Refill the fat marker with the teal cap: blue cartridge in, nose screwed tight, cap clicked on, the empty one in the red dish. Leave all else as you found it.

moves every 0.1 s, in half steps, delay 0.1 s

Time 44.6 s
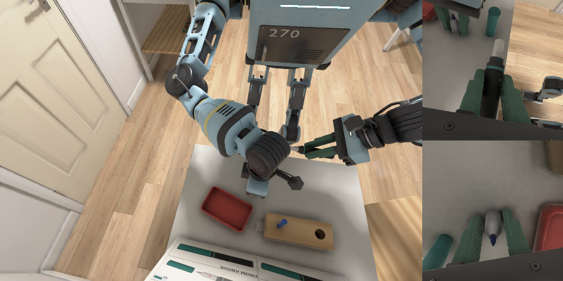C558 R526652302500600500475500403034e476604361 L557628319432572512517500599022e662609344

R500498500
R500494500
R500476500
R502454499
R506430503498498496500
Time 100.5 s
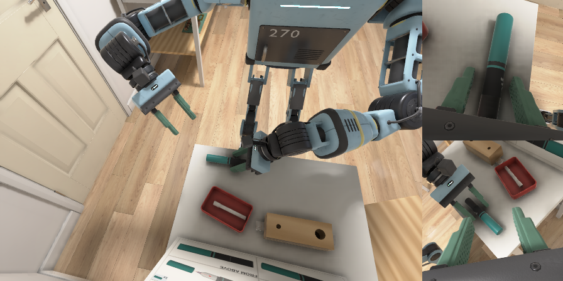C558 R479606327561564452431512429050e426597423 L509651323436576511517500599050e617614340

hold
hold
hold
hold
hold
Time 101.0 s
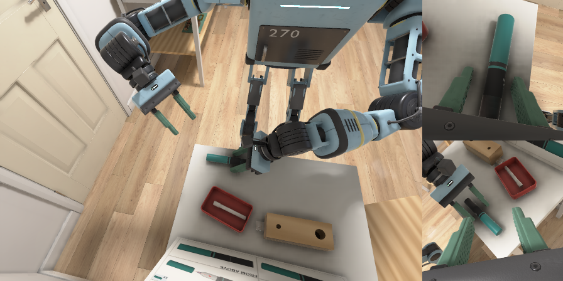C558 R479606327561564452431512429050e426597423 L509651323436576511517500599050e617614340

L503478501
L509452500
L521430496
L531422495
L536416495
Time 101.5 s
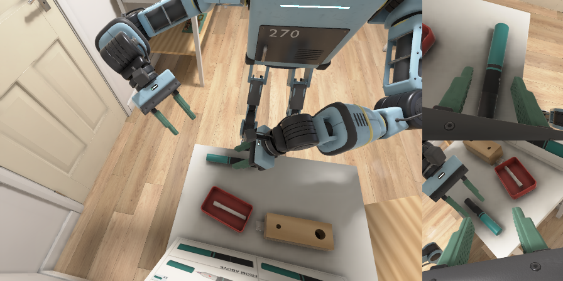C558 R479606327561564452431512429050e426597423 L511642323436576511517500599050e620610338

L536422495
L529440496
L521460496
L510478497
hold
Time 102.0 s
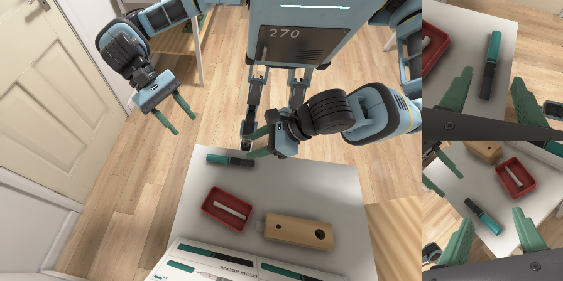C558 R479606327561564452431512429050e426597423 L519623322436576511517500599050e626602333

hold
hold
hold
hold
hold
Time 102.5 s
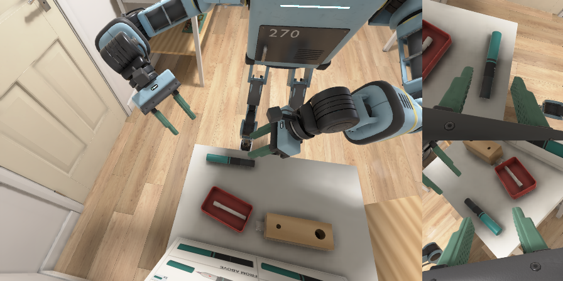C558 R479606327561564452431512429050e426597423 L520623321436576511517500599050e627602333

hold
hold
hold
hold
hold
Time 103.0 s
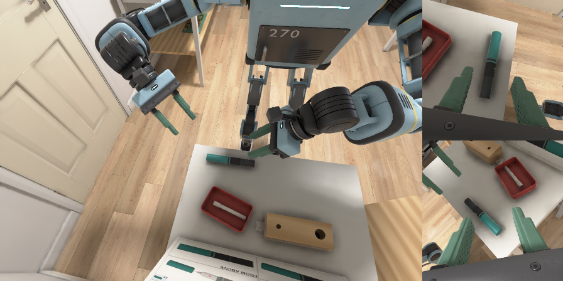C558 R479606327561564452431512429050e426597423 L519623321436576511517500599050e627602333

done
